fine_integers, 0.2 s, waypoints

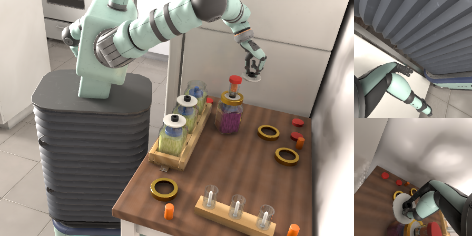R 538 -146 1012, 1 1 -100, 70 -72 0, 10, tips 13 20 104, 13 49 106, 6 37 56. L 53 285 513, 0 0 -100, -65 76 0, 81, tips 13 10 103, 18 -89 104, 3 -89 105. Base. Camera 183 -1212 1521, 9 83 -55, 100 -5 8
53774,-14571,101164,-29087,-11767,-135,1031,1257,1985,10437,1320,4864,10589,555,3687,5610,5283,28544,51284,10803,-29494,40,8060,1270,1029,10333,1783,-8899,10428,341,-8949,10526,0,0,0

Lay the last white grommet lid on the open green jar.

49071,-14195,104332,-29799,-9841,13,0,1334,3303,10154,1529,3616,10156,554,3688,5442,5278,28553,51283,10802,-29489,16,8060,1268,1024,10334,1784,-8896,10429,341,-8945,10527,-1,22,4
